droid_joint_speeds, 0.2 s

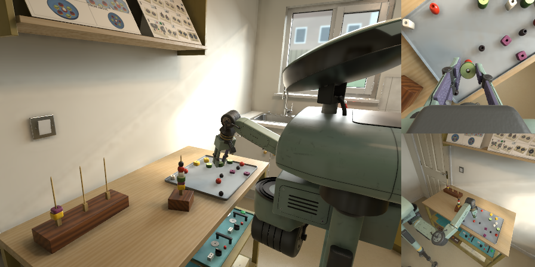R joints 97 94 -68 95 -96 94 -149, 620 -446 127, 28 -19 -94, -56 -83 0, 31. Torso joints 621. Base. Camera 128 550 574, 50 -82 -27, -85 -52 1

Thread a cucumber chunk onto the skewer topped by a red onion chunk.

[-0.26, 0.18, 0.10, 0.14, 0.18, 0.11, 0.27, 0.77, 0.000, 0.000, 0.000, 0.00]
